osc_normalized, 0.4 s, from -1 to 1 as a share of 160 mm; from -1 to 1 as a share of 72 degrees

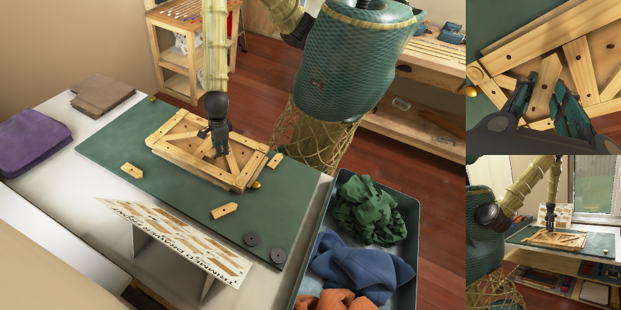R 652 -112 103, -9 5 -100, -44 -90 0, 33. Base. Camera 1118 338 825, -50 -41 -76, -69 72 7

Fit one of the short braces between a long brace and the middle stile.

[0.049, -0.065, -0.073, -0.001, -0.001, -0.046, 1.00, 0.000, 0.000, 0.000]
